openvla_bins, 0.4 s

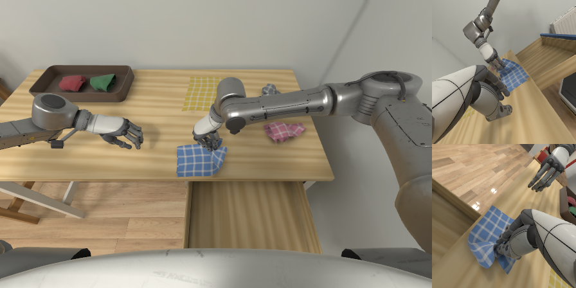R -17 9 673, 22 54 81, -97 17 15, 0, tips 17 41 135, 25 55 136, 6 53 135, -11 51 131. L -293 5 643, 25 51 82, -96 21 16, 19, tips 16 -33 134, 25 -68 136, 6 -68 135, -12 -69 131. Base. Head 0 56. Camera 1460, 0 -56 -83

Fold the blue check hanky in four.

105 130 128 130 148 108 0 128 128 128 128 128 128 128 128 128 128 128 128 128 128 128 128 128 128 48 128 128 128 128 128 128 128 128 128 128 128 128 128 128 128 128 128
